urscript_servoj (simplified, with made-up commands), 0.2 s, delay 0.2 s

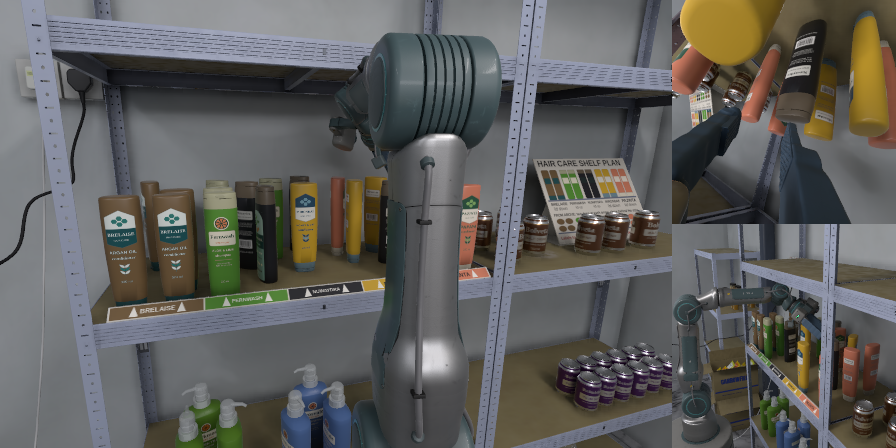R joints 10 -4 95 -39 48 50, 551 -213 1267, 57 -58 -58, 71 71 -1, 53. Torso joints 43. Base. Camera -296 193 1333, 93 -29 -22, -29 -96 1
servoj([0.1813, -0.0745, 1.6555, -0.6805, 0.8326, 0.8778])
rq_move(106)
set_torso([0.043])
set_base([0.000, 0.000, 0.0000])

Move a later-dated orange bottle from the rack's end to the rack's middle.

servoj([0.1963, 0.1328, 1.4258, -0.8371, 1.0490, 1.1311])
set_base([0.000, 0.000, 0.0001])
